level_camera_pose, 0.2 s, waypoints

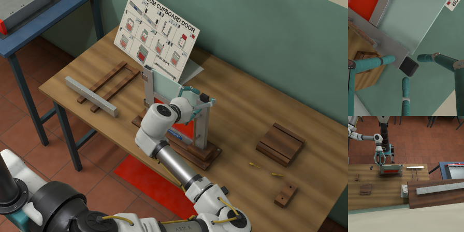R 93 1228 1015, 49 53 69, 31 -85 43, 50, tips 0 -31 200, 28 16 200, -28 16 200. Base. Camera 1569, 0 79 61, 100 0 0
R523807504549553569531415543050t500500500i500500500m500500500 B500500500

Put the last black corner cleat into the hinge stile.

R523807503549553569531415543047t500502499i498499499m503499499
